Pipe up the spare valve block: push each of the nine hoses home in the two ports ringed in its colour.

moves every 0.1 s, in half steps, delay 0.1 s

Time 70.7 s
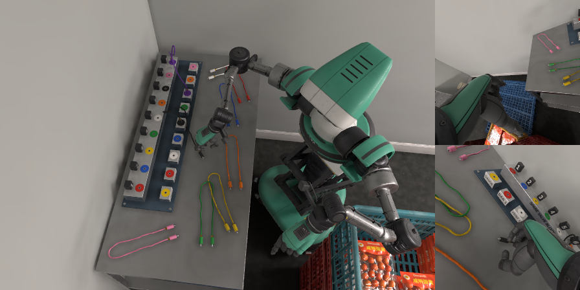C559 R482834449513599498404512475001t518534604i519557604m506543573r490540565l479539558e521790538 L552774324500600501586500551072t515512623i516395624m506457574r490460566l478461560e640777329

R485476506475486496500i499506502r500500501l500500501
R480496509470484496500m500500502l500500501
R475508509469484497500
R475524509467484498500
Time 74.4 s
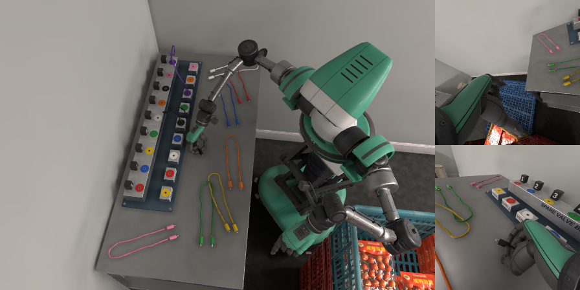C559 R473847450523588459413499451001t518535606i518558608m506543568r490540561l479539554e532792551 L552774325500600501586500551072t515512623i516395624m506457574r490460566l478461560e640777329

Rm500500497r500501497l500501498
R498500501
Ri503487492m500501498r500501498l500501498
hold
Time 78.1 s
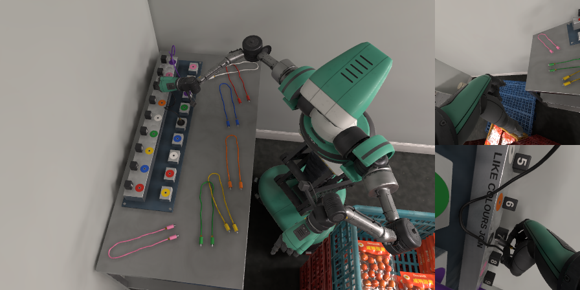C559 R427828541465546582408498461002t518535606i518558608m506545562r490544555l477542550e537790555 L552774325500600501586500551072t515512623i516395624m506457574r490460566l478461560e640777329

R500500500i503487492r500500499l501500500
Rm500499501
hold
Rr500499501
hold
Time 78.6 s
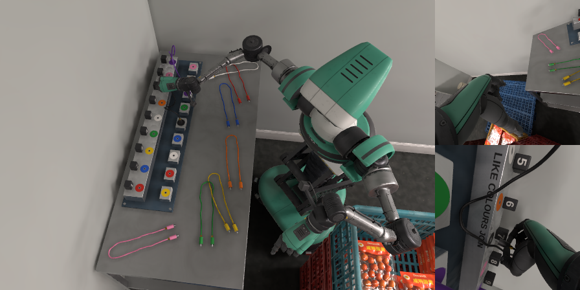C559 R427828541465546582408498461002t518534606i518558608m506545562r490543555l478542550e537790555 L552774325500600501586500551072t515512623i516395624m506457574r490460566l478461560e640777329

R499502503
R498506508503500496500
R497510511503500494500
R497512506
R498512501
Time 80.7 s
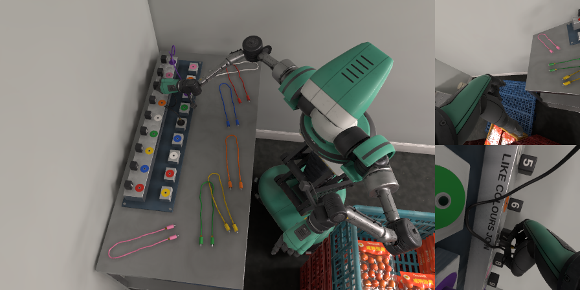C559 R427832541462545581408493461001t515535606i518558608m506545563r490543556l478541551e537790555 L553774324499600501586500551072t515512623i516395624m506457574r490460566l478461560e640777329

R501534502497500506500
R501538502497500506500
R499540503495500507500
R499536503497500506500
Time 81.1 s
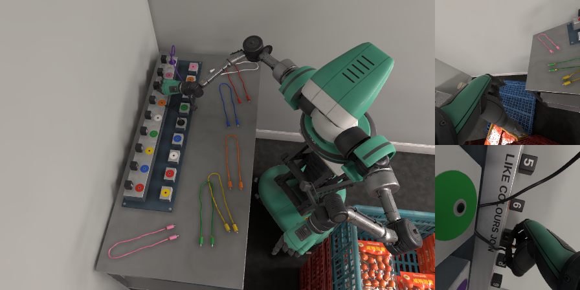C559 R427834541459545580409486462001t513536605i518559608m506545563r490543556l478541551e537790556 L553774324499600501586500551072t515512623i516395624m506457574r490460566l478461560e640777329

R500536504497500504500
R500536504498500501500
R498534505498500501500
R497530504
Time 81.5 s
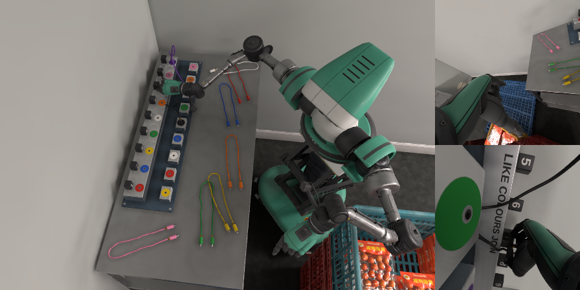C559 R427835541457544579409480462000t511537604i518560608m506545563r490543556l478541551e537790556 L553774324499600501586500551072t515512623i516395624m506457574r490460566l478461560e640777329

R497520502503498489500
R496510500508498477500
R496502500509500475500
R496498500509500479500
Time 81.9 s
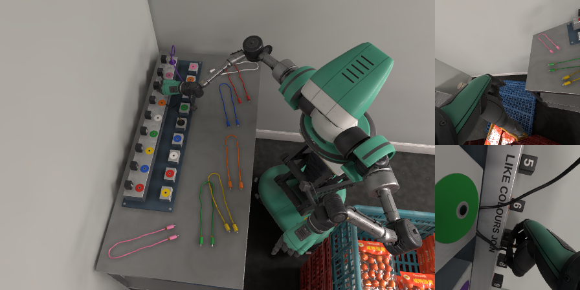C559 R427834541462546581408492462000t513537605i518559608m506545563r490543556l478541551e537790555 L552774324500600501586500551072t515512623i516395624m506457574r490460566l478461560e640777329

R497498499
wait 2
Rt503514492i503485491
Rt499500500i500499500
Rt500499500i500501500
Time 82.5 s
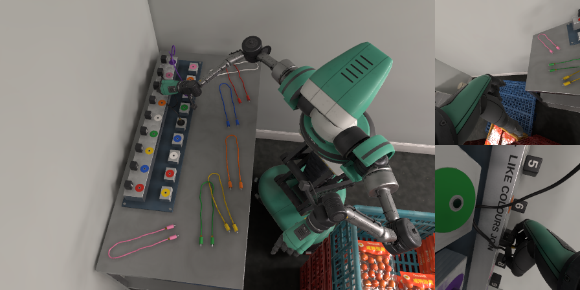C559 R427834541464545582408497461001t515536605i519559608m506545563r490543556l478541551e536790555 L552774325500600501586500551072t515512623i516395624m506457574r490460566l478461560e640777329

R498502501t500498500i500502500
Rt500498499i499502499
Rt500497500i499503500
Rt501493502i499507500m500499504r500499504l501499503
Rt503493502i499508501m500500506
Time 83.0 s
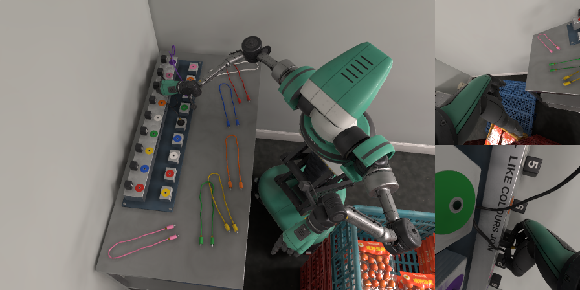C559 R427834541464545582408497461005t515532605i518560607m506545563r490543556l478541551e536791555 L552774325500600501586500551072t515512623i516395624m506457574r490460566l478461560e640777329

Rt502496501i498509501m500500506r500498507l501498506
Ri499507501m500500506
Rt501501499m500499505r500500503l500500503
Rm500499504r500500502l500500502
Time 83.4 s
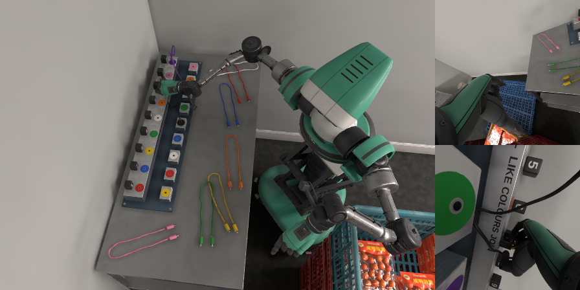C559 R427834541464545582408497461014t517527607i517568607m506544571r490541563l478539557e536791555 L552774324500600501586500551072t515512623i516395624m506457574r490460566l478461560e640777329

R506492490i499502501r500500502
R516474466m500500501l500500502
R525458438499500498500i500498500m500500501r500500502
R535452419498500497500i500497500r500499501l501500501
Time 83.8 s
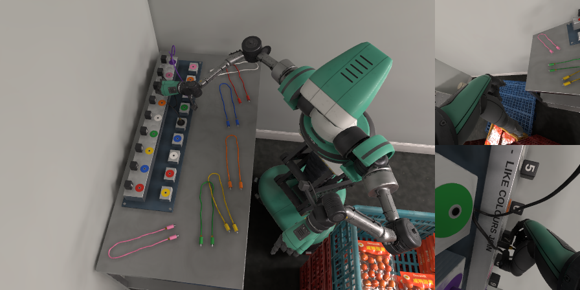C559 R430829534464546581408498461014t517528606i517570608m506544574r490541565l478539559e536790555 L552774325500600501586500551072t515512623i516395624m506457574r490460566l478461560e640777329

R540452411494500497500i501497500
R539456410487500493500i500498500
R538460408481500490500e476494481
R540462407478500489500
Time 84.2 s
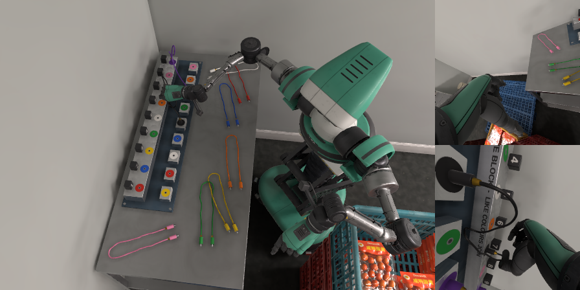C559 R437821517466552578408498461012t518528606i517567608m506544574r490540566l479539559e532790551 L552774325500600501586500551072t515512623i516395624m506457574r490460566l478461560e640777329

R540462407475500489500
R542470406475500489500
R542472406477500488500
R542474406478500489500
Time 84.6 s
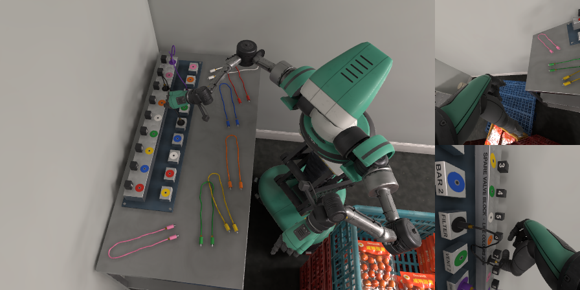C559 R446814496470568567408498460012t518528606i517567608m506543574r490540566l479539559e526790545 L552774325500600501586500551072t515512623i516395624m506457574r490460566l478461560e640777329

R542478406478498489500
R541480404478498489500
R541484404478500489500e466494448
R542488403478500489500
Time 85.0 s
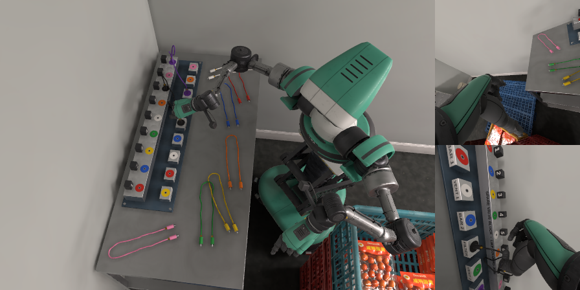C559 R456810473476581553408499460012t518528606i517567608m506544574r490540566l479539559e519790535 L552774325500600501586500551072t515512623i516395624m506457574r490460566l478461560e640777329

R543490405478500489500
R543494405478500489500
R541496404479498491500
R541498404479498491500e479500441
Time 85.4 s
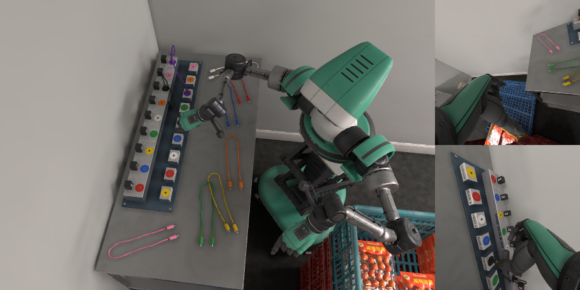C559 R466809452482590539409499459012t518528606i517567608m506543574r490540566l479539559e513790523 L552774325500600501586500551072t515512623i516395624m506457574r490460566l478461560e640777329

R542502403478500489500e480500440
R541504404478500489500
R541508404478498489500
R542510406479498491500
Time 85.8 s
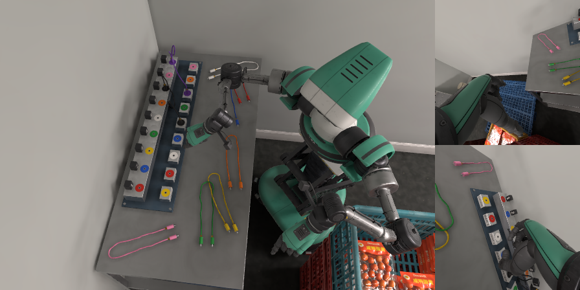C559 R474810433488596526409500459012t518528606i517567608m506544574r490540566l479539559e509791509 L552774324500600501586500551072t515512623i516395624m506457574r490460566l478461560e640777329

R543516408479498491500
R542518406476500490500
R542522406475500489500e500516447
R540526407475498489500e502516451
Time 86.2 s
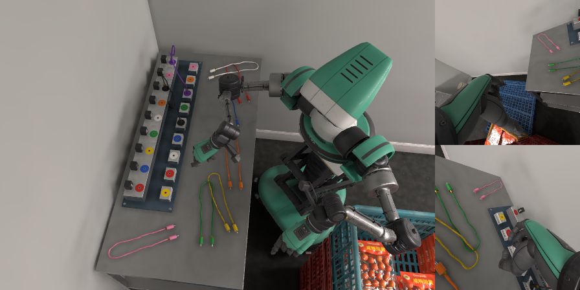C559 R483813412495599510409500458012t518528606i517567608m506543574r490540566l479539559e508795496 L552774325500600501586500551072t515512623i516395624m506457574r490460566l478461560e640777329

R539530410476498490500
R540534411475500489500
R538538412473500488500
R538544415471498489500
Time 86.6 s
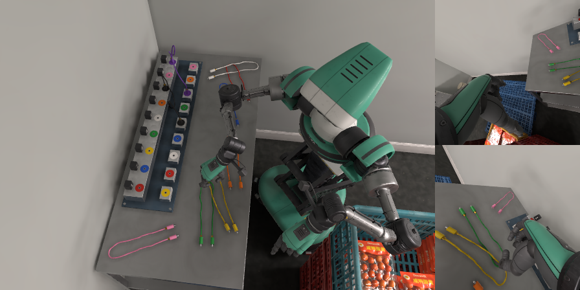C559 R493821389505599490410501457012t518528606i517567608m506544574r490540566l479539559e510801486 L552774324500600501586500551072t515512623i516395624m506457574r490460566l478461560e640777329

R537550418471498489500
R534558422473498488500e517542472
R531564428476500490500e518538474
R525570438485500494500
